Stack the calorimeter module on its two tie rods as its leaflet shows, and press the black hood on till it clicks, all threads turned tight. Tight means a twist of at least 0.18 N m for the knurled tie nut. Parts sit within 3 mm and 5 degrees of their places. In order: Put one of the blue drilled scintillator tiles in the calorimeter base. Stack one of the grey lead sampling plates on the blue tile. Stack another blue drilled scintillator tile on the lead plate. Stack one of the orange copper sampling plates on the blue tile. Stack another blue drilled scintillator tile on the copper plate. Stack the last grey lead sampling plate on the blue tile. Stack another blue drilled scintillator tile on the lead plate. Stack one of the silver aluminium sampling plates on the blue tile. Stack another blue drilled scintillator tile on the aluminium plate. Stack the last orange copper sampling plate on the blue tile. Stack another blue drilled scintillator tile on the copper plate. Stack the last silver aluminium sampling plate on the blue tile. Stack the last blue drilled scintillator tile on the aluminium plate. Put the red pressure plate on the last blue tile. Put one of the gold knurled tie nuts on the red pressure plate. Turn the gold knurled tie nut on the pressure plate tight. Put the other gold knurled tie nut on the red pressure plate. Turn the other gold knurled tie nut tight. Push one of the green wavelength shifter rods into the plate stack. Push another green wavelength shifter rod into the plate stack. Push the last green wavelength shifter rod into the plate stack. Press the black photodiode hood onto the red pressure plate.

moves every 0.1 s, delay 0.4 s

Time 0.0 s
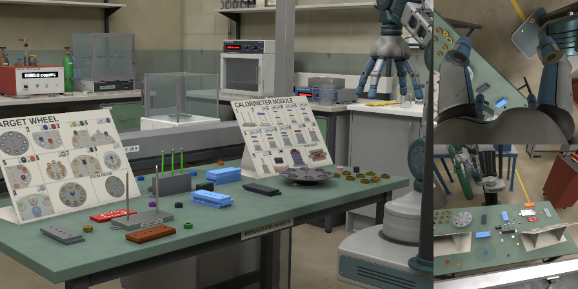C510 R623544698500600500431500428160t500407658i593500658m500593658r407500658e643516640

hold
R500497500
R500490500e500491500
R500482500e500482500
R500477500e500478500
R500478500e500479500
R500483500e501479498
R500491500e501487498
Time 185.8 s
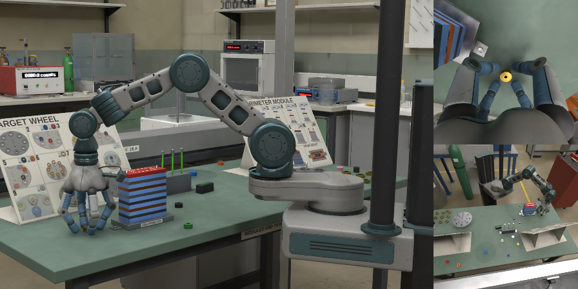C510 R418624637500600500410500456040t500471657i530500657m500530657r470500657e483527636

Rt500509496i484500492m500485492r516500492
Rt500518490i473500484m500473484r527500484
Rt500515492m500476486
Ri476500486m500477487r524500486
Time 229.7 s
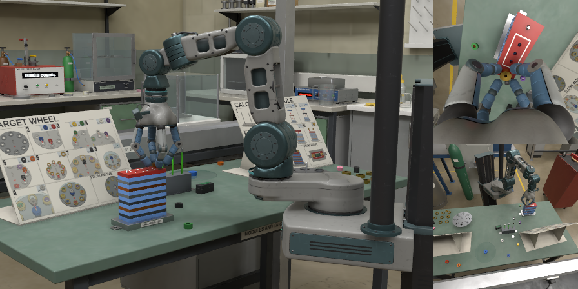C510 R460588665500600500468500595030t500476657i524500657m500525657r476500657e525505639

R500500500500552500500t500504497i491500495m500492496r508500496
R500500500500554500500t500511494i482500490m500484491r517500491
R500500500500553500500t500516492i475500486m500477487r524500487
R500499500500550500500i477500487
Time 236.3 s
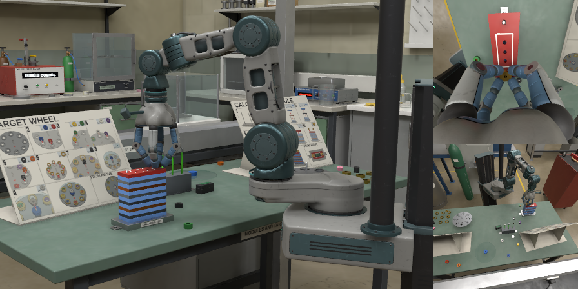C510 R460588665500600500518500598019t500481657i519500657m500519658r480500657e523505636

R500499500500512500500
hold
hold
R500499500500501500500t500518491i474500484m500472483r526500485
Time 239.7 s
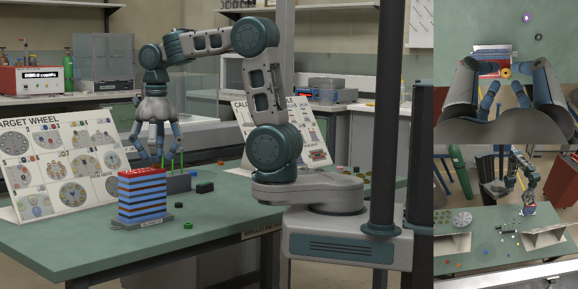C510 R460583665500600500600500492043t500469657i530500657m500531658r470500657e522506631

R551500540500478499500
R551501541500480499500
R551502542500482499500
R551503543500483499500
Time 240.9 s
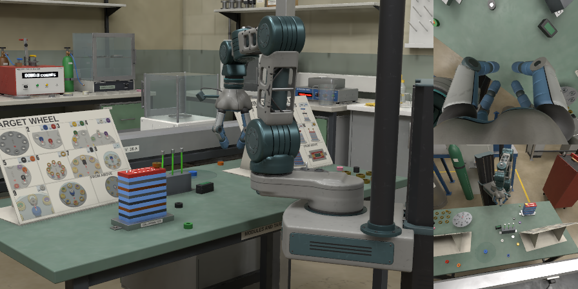C510 R515582708499600500572501569043t500469657i530500657m500531658r470500657e538505641

R552508540501485499500
R552509539500485499500
R552509538500485499500
R553510538501485500500
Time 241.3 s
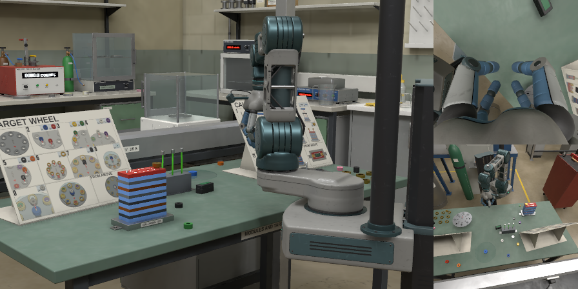C510 R534584723500600500558500582043t500469657i530500657m500531658r470500657e541505655

R554510537501485500500
R554511536501485500500
R554512536501485499500
R554512535501485499500
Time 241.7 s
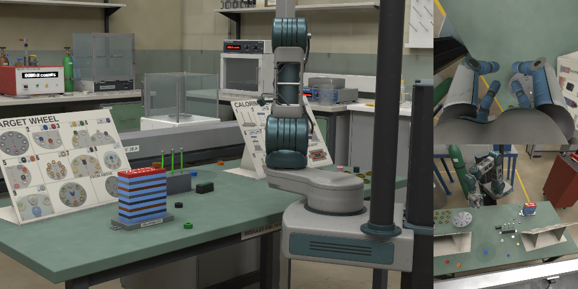C510 R560588742500600499536501593043t500469657i530500657m500531658r470500657e549505673

R554513535501484500500
R555514534501484500500
R555515533501483500500
R554515532501482500500
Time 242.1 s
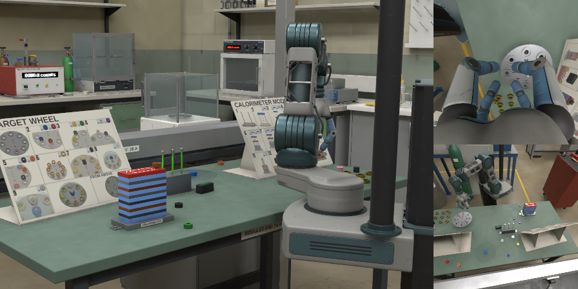C510 R583593757500600499514501599043t500469657i530500657m500531658r470500657e562508691

R554516532501480499500
R555517532501478499500
R551518531501476500500
R545519527501473500500
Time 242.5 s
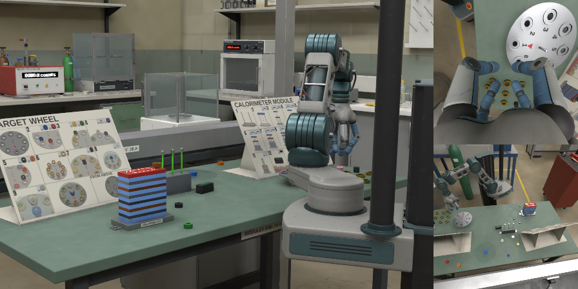C510 R607599771499600499490501599043t500469657i530500657m500531658r470500657e579515708

R532516520502475500500
R516511511502481500500
R505505504501489499500
R500502501501495499500
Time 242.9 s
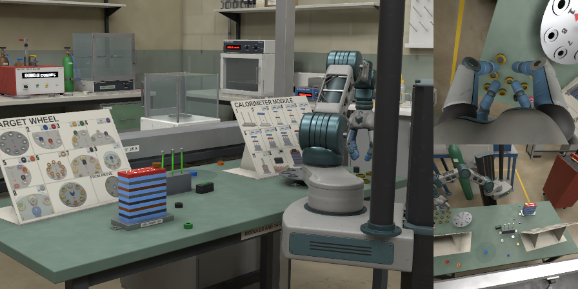C510 R627605783500600499463501593043t500469657i530500657m500531658r470500657e598529722

R499500501
hold
hold
Rt500500501i501500501r499500501
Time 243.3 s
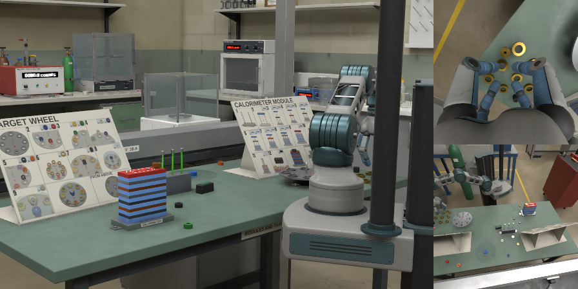C510 R639611789500600499435500576043t500469657i530500657m500531658r470500657e607537726

Rt500491504i515500504m500509503r485500504
Rt500472506i546500504m500529506r454500504
Rt500455503i574500492m500549503r426500492
Rt500450496i575500479m500549497r425500479
Rt500465494i550500478m500537494
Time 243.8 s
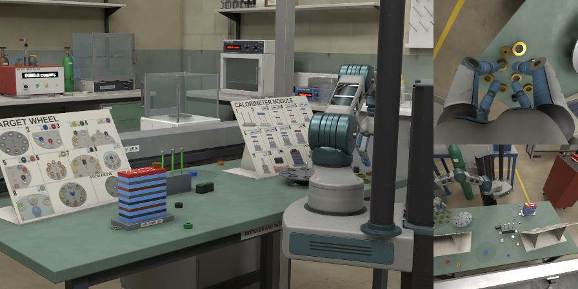C510 R639611790500600500434500575043t500469657i530500657m500531658r470500657e606537726

hold
Ri511500491r489500491
hold
Rt500506500m500495499r497500497
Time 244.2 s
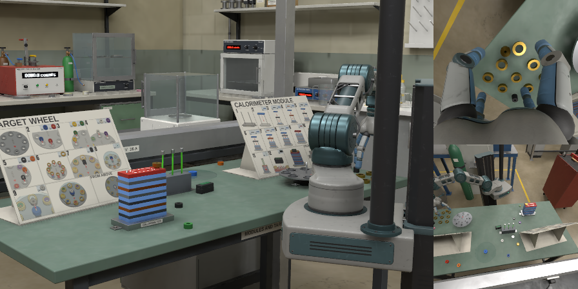C510 R639611790500600500434500575115t500433663i586500660m500566664r415500660e606537726

Rt500512500m500488499
Rt500512500
Rt500511500m500489500
Rt500511500m500488500
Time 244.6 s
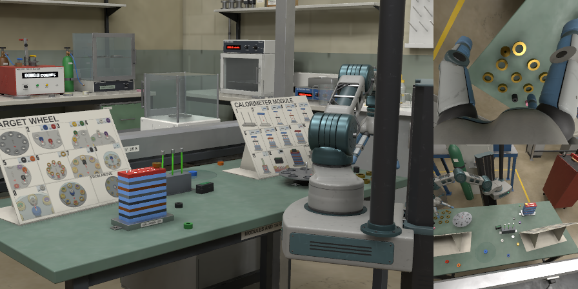C510 R639611790500600500434500575160t500407657i623500639m500593658r377500639e606537726

Rt500511500m500488500
Rt500511500m500489500
Rt500511500m500489500
Rt500511500m500488500
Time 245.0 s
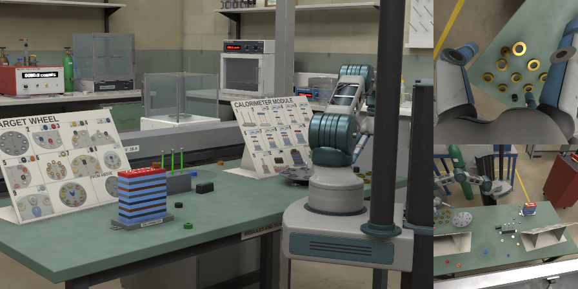C510 R639611790500600500434500575141t500421658i624500638m500581658r376500638e606537726

Rt500511500m500489500
Rt500511500m500489500
Rt500512500m500488500
Rt500512500m500488500
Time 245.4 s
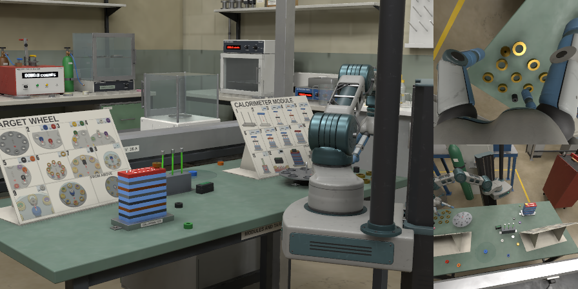C510 R639611790500600500434500575113t500435658i624500638m500567658r376500638e606537726

Rt500513500m500488500
Rt500513500m500487500
Rt500512500m500487500
Rt500506500m500488500
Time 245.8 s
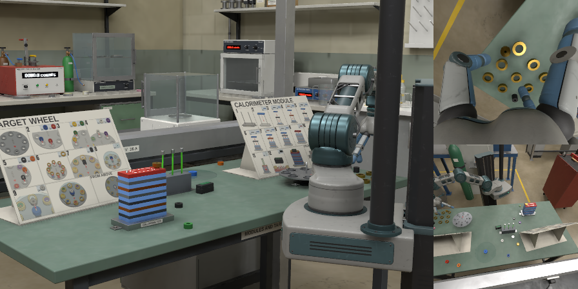C510 R639611790500600500434500575089t500448658i624500638m500555658r376500638e606537726

Rt500504500m500494500
Rt500503499m500496499
Rt500501500m500498500
hold
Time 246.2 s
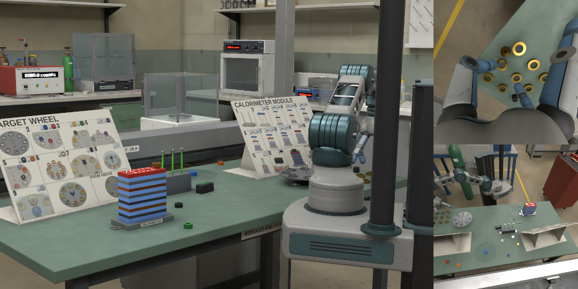C510 R639611790500600500434500575053t500466658i624500638m500538658r376500638e606537726

Rm500499500
hold
hold
R499504488t500503499m500496499r500500501
R499509478t500507498i498500502m500491497r503500503
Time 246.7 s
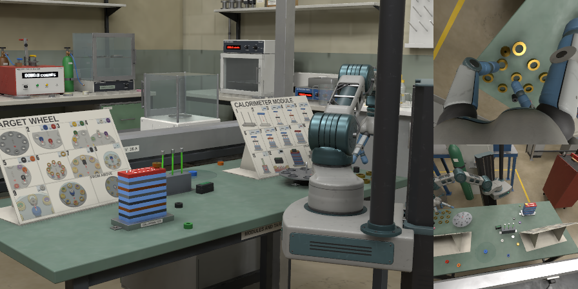C510 R639611790500600500434500575042t500470658i624500638m500531658r376500638e606537726

R499519476t500503499i499500500m500496499r500500501
R499528481t500499501m500501501r499500499
R499527489t500497501i501500499
R500519495m500503501
R500510499
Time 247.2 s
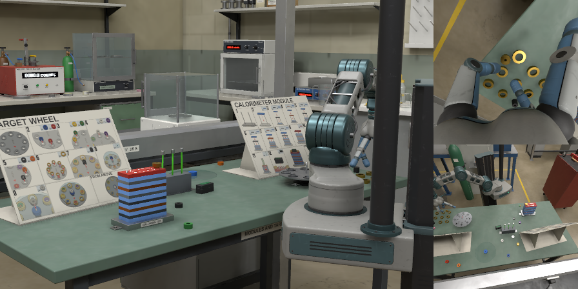C510 R639614784500600501434500575033t500474657i623500639m500525656r377500639e605533723

hold
hold
Rt500505500m500495500
hold
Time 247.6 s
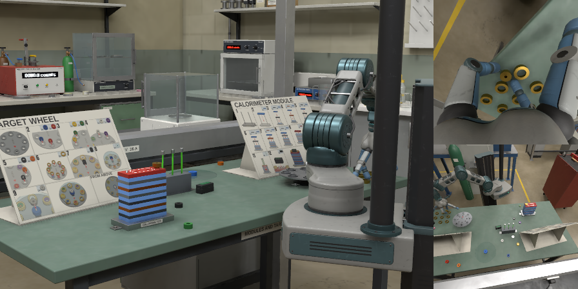C510 R639624780500600500434500575037t500472658i624500638m500528657r376500638e604532722

Rt500505500m500495500
Rt500505500m500495500
Rt500505500m500495500
Rt500505500m500495500
Rt500502500m500498500
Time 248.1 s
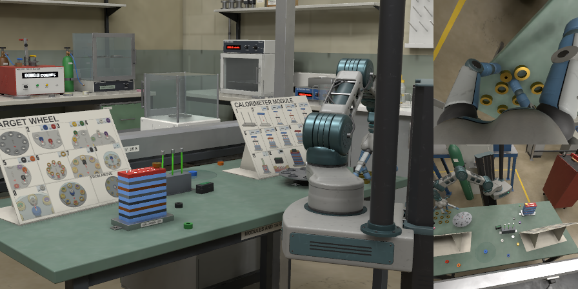C510 R639624780500600500434500575033t500474657i624500638m500526657r376500638e604532722

Rt500502499i499500501m500496498r501500501
Rt500505497i495500505m500491495r504500504
Ri493500506r507500506
Rt500506497i493500506m500491496r507500506
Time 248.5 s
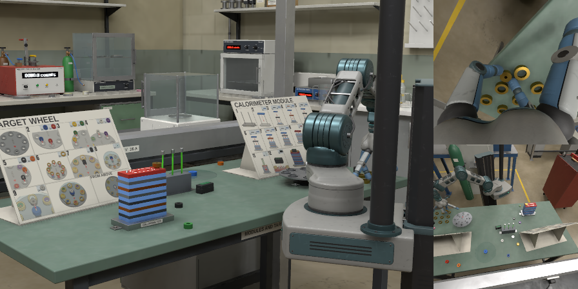C510 R639624780500600500434500575022t500480658i624500638m500521658r376500638e604532722

Ri493500505r507500505
R499499500i493500505r507500505
R499492500500499500500i493500505r507500505
R497483498500498500500i493500505r507500505
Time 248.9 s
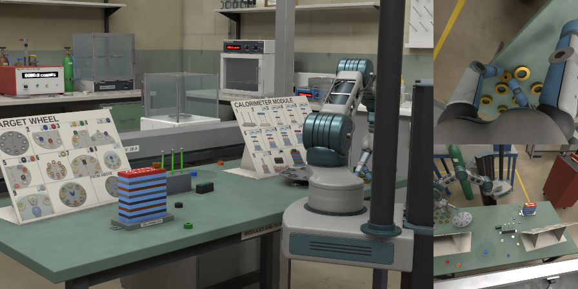C510 R639624780500600500434500575020t500481657i620500642m500519657r379500641e604532722

R487477490500495500500i493500505r507500505
R473476481500492500500i493500504r507500504
R459475475500491500500
R450475471499491500500
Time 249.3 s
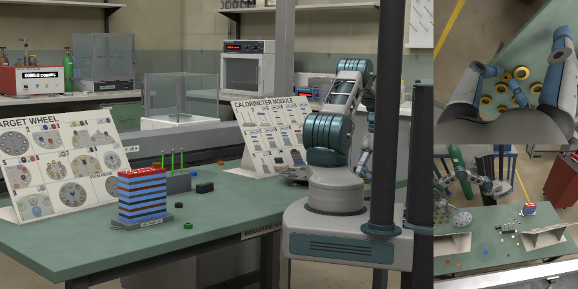C510 R638623780500600500434500575020t500481657i612500648m500520657r388500648e604532722

R445476469499492500500i497500501r504500502
R443478469499494500500i496500502r505500502
R442480470499495500500
R442481470499495501500i496500502r504500502
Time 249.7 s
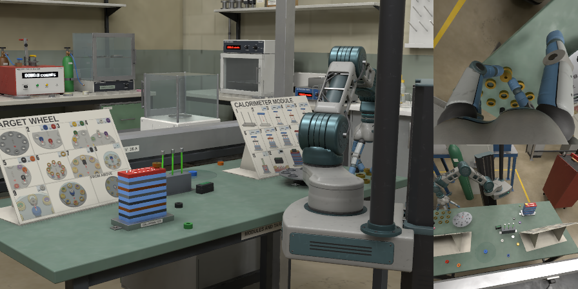C510 R631615775500600501428500569020t500481657i605500653m500520657r395500652e595522714

R442482470499494501500
R442483470499494500500
R441484470498495500500
R441484469498496501500
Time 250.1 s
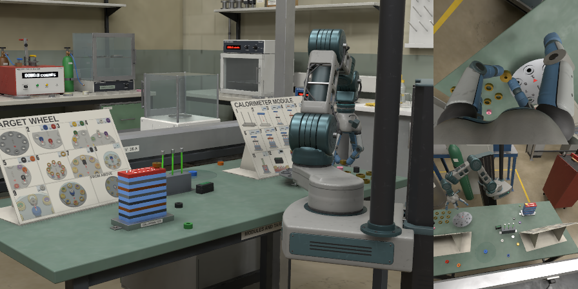C510 R604604761501600501420500560020t500481657i600500655m500520657r401500655e576510700

R441485469499496501500e470497461
R442485469500495500500e472498461
R441486468499495500500
R442487468499495501500
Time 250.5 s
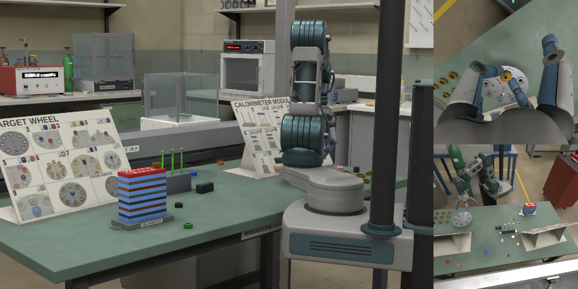C510 R579597748501600501416500554020t500481657i598500656m500520657r403500656e561505683

R443487467499495501500
R443487466499496500500
R443488466499496500500
R443488466499495501500
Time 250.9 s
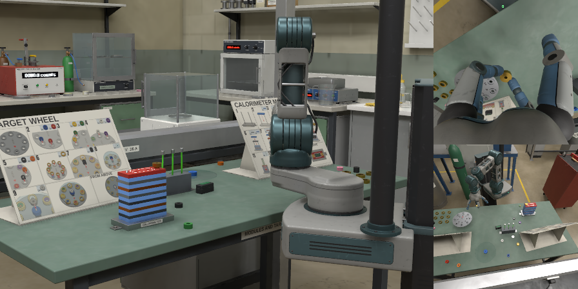C510 R554591735501600501412500548020t500481657i598500656m500520657r403500656e549504666

R443488465499495501500
R444489464500495501500
R444490464500495501500
R444490463499496500500
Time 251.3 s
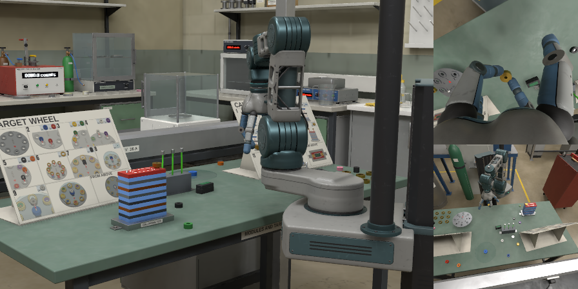C510 R533586723501600500410500543020t500481657i598500656m500520657r403500656e544505652

R444490463499496500500
R445491462500495501500
R445492461500495501500
R445493461499495501500
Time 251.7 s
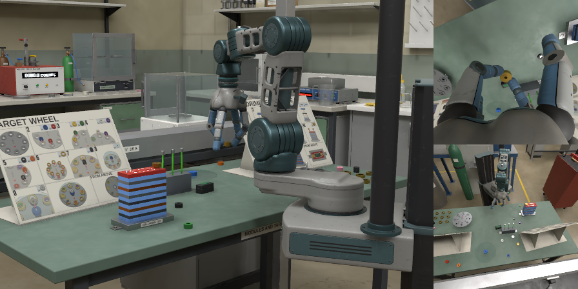C510 R509581708500600501407500537020t500481657i597500656m500520657r403500656e542505644

R445494462499494501500
R446495462500494501500
R446496461500494501500
R445497461500494501500
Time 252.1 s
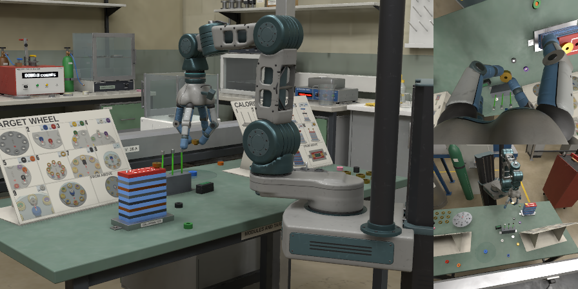C510 R482577690501600501405501530020t500481657i597500656m500520657r403500656e536504643

R446499463500493501500
R450502466499492501500
R461504474499493501500
R473505484500494501500
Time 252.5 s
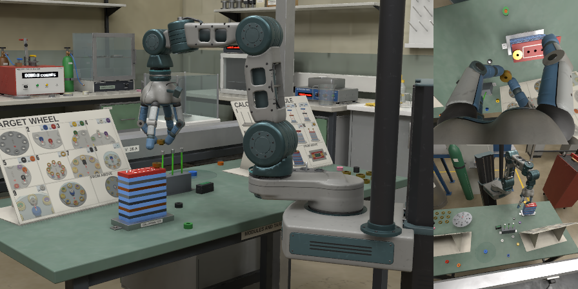C510 R459574674501600500402501522020t500481657i597500656m500520657r403500656e524505643

R485505493500495502500
R494504497
R499502500500499501500
hold
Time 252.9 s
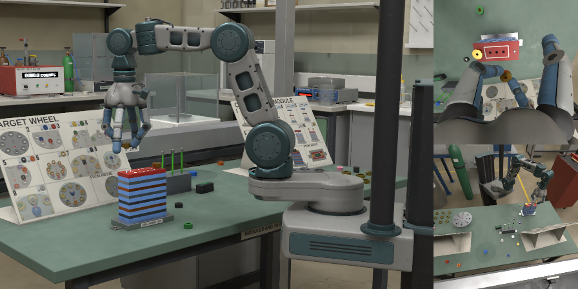C510 R439575659501600500401501512020t500481657i597500656m500520657r403500656e508510642

hold
hold
hold
hold
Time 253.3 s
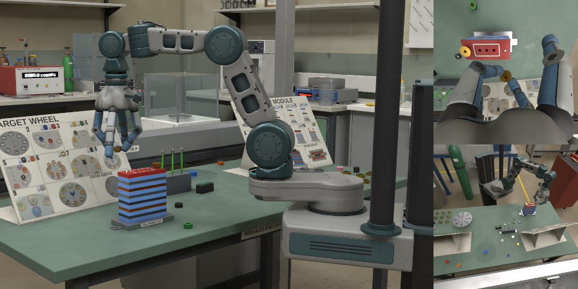C510 R435576657500600500400500507020t500481657i597500656m500520657r403500656e505511641

hold
hold
R500500500
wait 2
R506504494
R513510487
R516515482
R516519482
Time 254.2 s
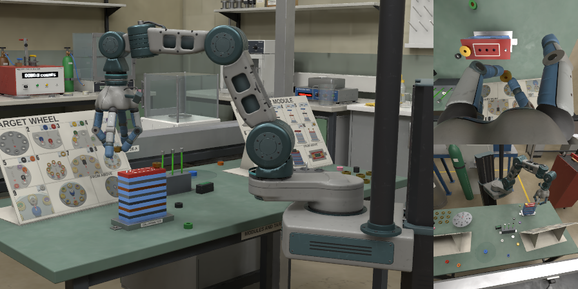C510 R435577657500600500400500507020t500481657i597500656m500520657r403500656e505511641

R511517488
R505513495
R501510500
R500509501
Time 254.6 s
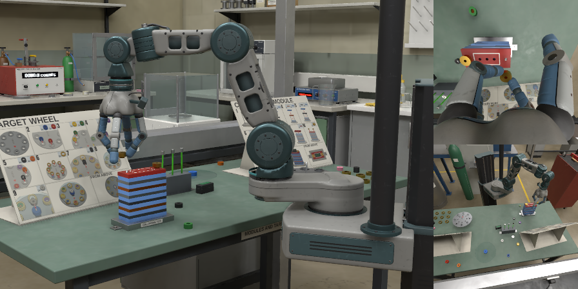C510 R439581653500600500400500507020t500481657i597500656m500520657r403500656e510509638

R500505500500501500500
R500501500500505500500
R500501500500515500500
R500501500500526500500
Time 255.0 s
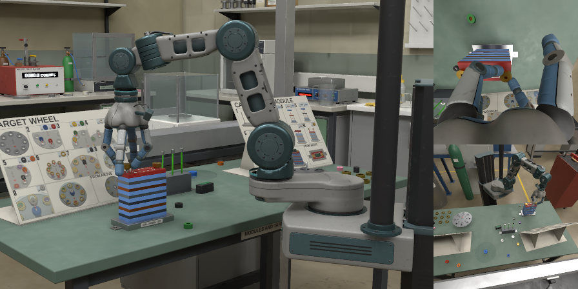C510 R442587649500600500400500507020t500481657i597500656m500520657r403500656e512508636

R500501500500531500500
R500501500500530500500
R500501500500519500500
hold
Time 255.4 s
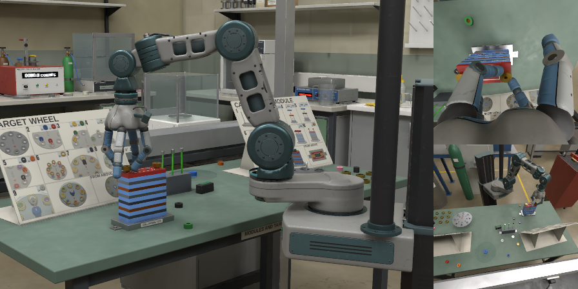C510 R442588649500600500401500517019t500481657i597500656m500519657r403500656e511508636

hold
hold
Rt500502499m500495498
Rt500499500m500499500
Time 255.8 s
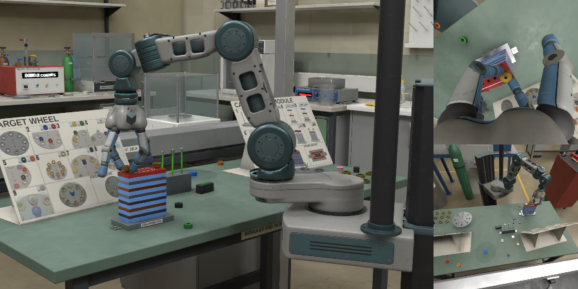C510 R442588649500600500415499552019t500481657i597500656m500519657r403500656e511508635

Rt500498500m500502500
Rt500496500m500504500
R500501500t500494500i508500496m500507500r492500496
R500500500500501500500t500494500i515500491r485500491
Ri520500487r483500490
Ri516500489r484500489
Rt500499501i512500491r487500490
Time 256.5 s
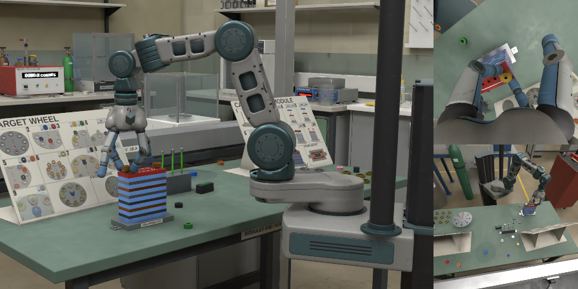C510 R442588649500600500415500553024t500479657i597500656m500522657r403500656e511508635

Ri507500494r491500492
Ri505500496
hold
Rr498500499
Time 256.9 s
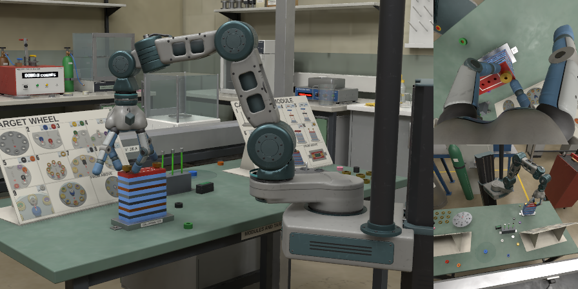C510 R442588649500600500416500554035t500473657i616500645m500527657r386500646e511508634

R500499500
R500494500
R500489500
R500487500
